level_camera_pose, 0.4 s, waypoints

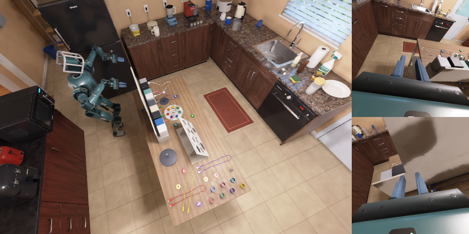R -642 1161 1171, 88 44 21, 23 0 -97, 27. L -747 1156 1601, 89 41 21, 23 -1 -97, 27. Base. Camera 1508, -7 84 53, 100 8 0
R340790543588544521523500403027 L313789650589541521523499403027 B500500500

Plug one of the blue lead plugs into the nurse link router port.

B490430527
